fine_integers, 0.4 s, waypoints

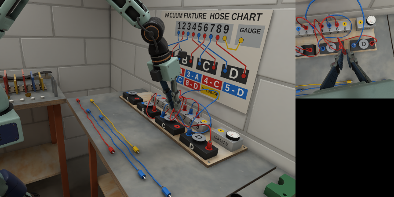R 559 -282 1002, 37 -11 -92, -7 -99 10, 14. Base. Camera -4 -705 1287, 66 66 -36, 72 -69 6
55895,-28180,100200,29783,-709,5807,1411,0,0,0

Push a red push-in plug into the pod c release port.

58000,-27318,97197,29158,-2342,9321,0,22,-2,0
